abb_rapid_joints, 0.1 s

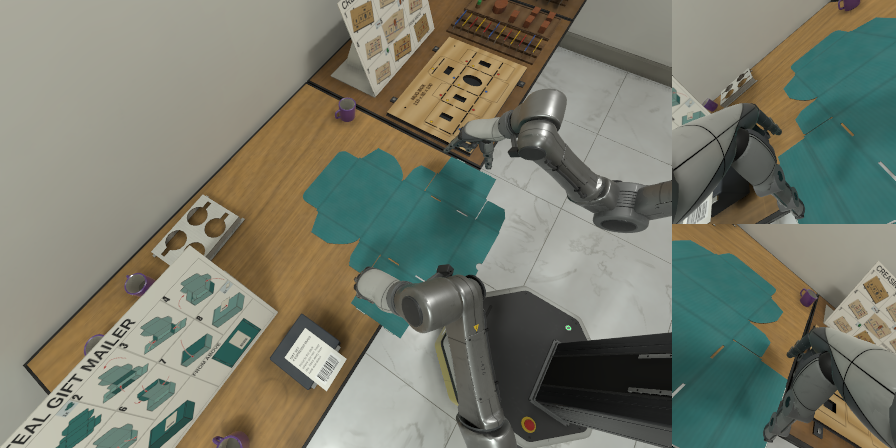R joints 12 7 -11 117 1 -96 16, 561 -232 805, -9 0 -100, 100 0 -9, 74, tips 9 -10 133, 17 113 134, 6 47 82, -11 44 72. L joints 15 27 -26 119 13 -92 38, 561 229 804, -9 0 -100, -100 0 9, 72, tips 9 10 133, 16 -110 135, 7 -47 80, -10 -43 72. Torso joints 719. Base. Camera 528 393 1548, 27 -31 -91, -81 -58 -4
T_ROB_R: MoveAbsJ [12.1,7.3,-11.1,116.6,1.2,-95.7,16.3], vmax, fine, tool0;
T_ROB_R: g_MoveTo 73.7;
T_ROB_R: Set_thumb [8.8,-9.8,132.9];
T_ROB_R: Set_index [16.5,113.0,134.0];
T_ROB_R: Set_middle [6.4,47.0,81.7];
T_ROB_R: Set_ring [-10.6,43.6,72.5];
T_ROB_L: MoveAbsJ [14.7,26.8,-26.5,119.0,12.7,-91.5,38.4], vmax, fine, tool0;
T_ROB_L: g_MoveTo 72.5;
T_ROB_L: Set_thumb [8.7,10.1,133.0];
T_ROB_L: Set_index [16.3,-110.3,134.9];
T_ROB_L: Set_middle [6.9,-46.9,80.1];
T_ROB_L: Set_ring [-10.4,-43.1,71.6];
Set_torso [718.8];
Set_base [0.0,0.0,0.0];

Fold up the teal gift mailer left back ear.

T_ROB_R: MoveAbsJ [12.1,7.2,-11.1,116.6,1.1,-95.7,16.3], vmax, fine, tool0;
T_ROB_R: g_MoveTo 72.0;
T_ROB_R: Set_thumb [9.3,-7.4,133.4];
T_ROB_R: Set_index [16.8,112.0,133.9];
T_ROB_R: Set_middle [6.3,47.3,80.2];
T_ROB_R: Set_ring [-10.3,43.7,72.0];
T_ROB_L: MoveAbsJ [14.6,26.9,-26.3,119.0,13.2,-91.3,38.2], vmax, fine, tool0;
T_ROB_L: g_MoveTo 71.6;
T_ROB_L: Set_thumb [9.3,8.0,133.6];
T_ROB_L: Set_index [16.3,-110.3,135.3];
T_ROB_L: Set_middle [7.0,-46.9,80.0];
T_ROB_L: Set_ring [-10.8,-43.1,72.1];
